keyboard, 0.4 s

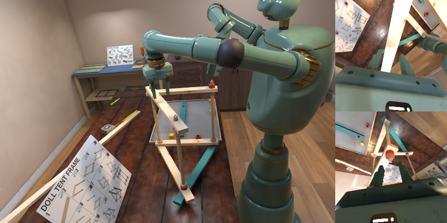R 168 363 995, -32 92 -21, 55 0 -83, 40. L -72 373 845, 0 100 0, 94 0 33, 48. Base. Camera 825, -6 48 88, 99 12 0

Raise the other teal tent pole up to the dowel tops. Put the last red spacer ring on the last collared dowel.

-
